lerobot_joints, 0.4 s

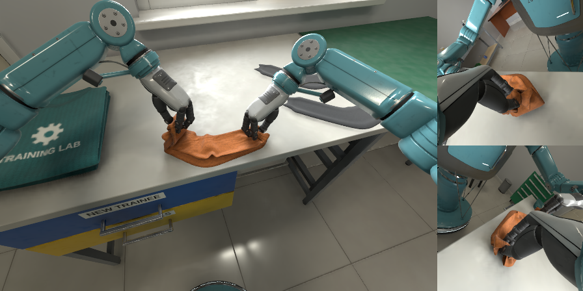R joints 90 28 -69 74 113 -87 -75, 547 -97 817, -4 8 -100, -46 88 9, 3, tips 14 29 125, 20 48 125, 6 47 125. L joints 93 31 -65 86 108 -89 -58, 528 101 870, 0 2 -100, 39 92 2, 2, tips 14 -32 125, 21 -49 125, 4 -49 125. Torso joints 149. Base. Head 0 52. Camera 217 1 1193, 62 0 -79, 0 -100 0
{"right_j1.pos": 89.7, "right_j2.pos": 28.4, "right_j3.pos": -69.3, "right_j4.pos": 73.5, "right_j5.pos": 113.0, "right_j6.pos": -86.5, "right_j7.pos": -75.0, "right_grip.pos": 3, "right_thumb_x.pos": 14.3, "right_thumb_y.pos": 29.3, "right_thumb_z.pos": 125.1, "right_index_x.pos": 20.3, "right_index_y.pos": 47.5, "right_index_z.pos": 124.6, "right_middle_x.pos": 5.7, "right_middle_y.pos": 47.3, "right_middle_z.pos": 125.3, "left_j1.pos": 92.8, "left_j2.pos": 31.3, "left_j3.pos": -64.6, "left_j4.pos": 86.1, "left_j5.pos": 107.8, "left_j6.pos": -89.0, "left_j7.pos": -57.9, "left_grip.pos": 2, "left_thumb_x.pos": 14.1, "left_thumb_y.pos": -31.6, "left_thumb_z.pos": 125.0, "left_index_x.pos": 21.1, "left_index_y.pos": -49.0, "left_index_z.pos": 125.2, "left_middle_x.pos": 4.2, "left_middle_y.pos": -48.8, "left_middle_z.pos": 125.2, "t1.pos": 149.5, "forward.pos": 0.0, "left.pos": 0.0, "turn_left.pos": 0.0, "pan.pos": 0.1, "tilt.pos": 52.0}

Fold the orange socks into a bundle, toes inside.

{"right_j1.pos": 89.4, "right_j2.pos": 28.3, "right_j3.pos": -69.4, "right_j4.pos": 73.2, "right_j5.pos": 112.9, "right_j6.pos": -86.4, "right_j7.pos": -75.1, "right_grip.pos": 0, "right_thumb_x.pos": 17.7, "right_thumb_y.pos": 58.0, "right_thumb_z.pos": 114.4, "right_index_x.pos": 19.2, "right_index_y.pos": 32.4, "right_index_z.pos": 117.0, "right_middle_x.pos": 5.1, "right_middle_y.pos": 38.6, "right_middle_z.pos": 120.5, "left_j1.pos": 96.4, "left_j2.pos": 23.2, "left_j3.pos": -74.3, "left_j4.pos": 92.0, "left_j5.pos": 93.5, "left_j6.pos": -85.4, "left_j7.pos": -36.0, "left_grip.pos": 0, "left_thumb_x.pos": 17.2, "left_thumb_y.pos": -59.9, "left_thumb_z.pos": 115.0, "left_index_x.pos": 19.1, "left_index_y.pos": -32.0, "left_index_z.pos": 117.2, "left_middle_x.pos": 5.0, "left_middle_y.pos": -39.9, "left_middle_z.pos": 121.2, "t1.pos": 149.4, "forward.pos": 0.1, "left.pos": -0.1, "turn_left.pos": 0.0, "pan.pos": 0.1, "tilt.pos": 52.0}
